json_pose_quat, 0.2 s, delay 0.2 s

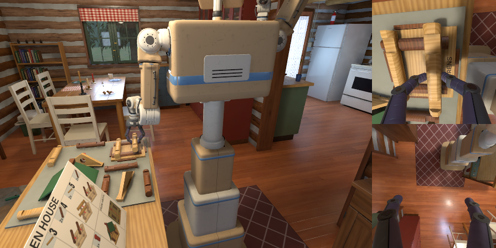R 284 -378 545, 0 0 -100, 0 100 0, 126, tips 0 -74 146, 0 74 147. L 236 390 67, -1 9 -100, 0 -100 -9, 24, tips 0 21 145, 0 -20 146. Base. Camera -867 344 635, 89 -21 -40, -24 -97 -1
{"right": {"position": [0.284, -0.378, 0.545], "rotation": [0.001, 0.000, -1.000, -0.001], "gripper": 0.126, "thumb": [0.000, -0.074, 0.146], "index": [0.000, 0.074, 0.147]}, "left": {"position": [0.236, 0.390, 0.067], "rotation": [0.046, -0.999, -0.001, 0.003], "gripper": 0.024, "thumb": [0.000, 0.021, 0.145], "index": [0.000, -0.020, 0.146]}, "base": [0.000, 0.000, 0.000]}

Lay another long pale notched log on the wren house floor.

{"left": {"position": [0.237, 0.390, 0.061], "rotation": [0.042, -0.999, -0.001, 0.002], "gripper": 0.009, "thumb": [0.000, -0.002, 0.136], "index": [0.000, 0.012, 0.130]}}
